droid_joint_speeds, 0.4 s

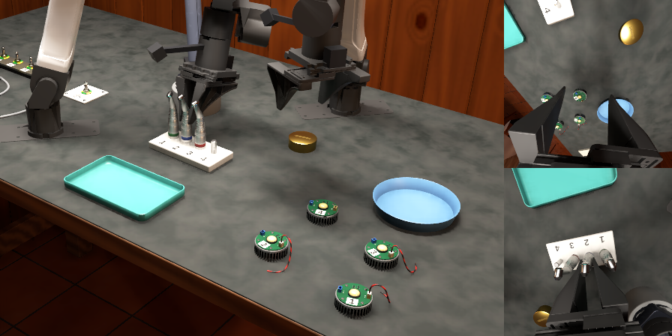R joints 79 16 103 71 102 -50, 178 -48 67, 17 -20 -96, -77 -64 -1, 17. L joints 30 16 78 83 90 43, 326 114 156, 5 -3 -100, -23 97 -4, 75. Camera 1350 -233 644, -84 22 -50, 23 97 4

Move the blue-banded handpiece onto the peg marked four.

[0.00, -0.01, -0.05, 0.07, 0.00, 0.00, 0.82, 0.00, 0.00, 0.00, 0.00, 0.00, 0.00, 0.00]
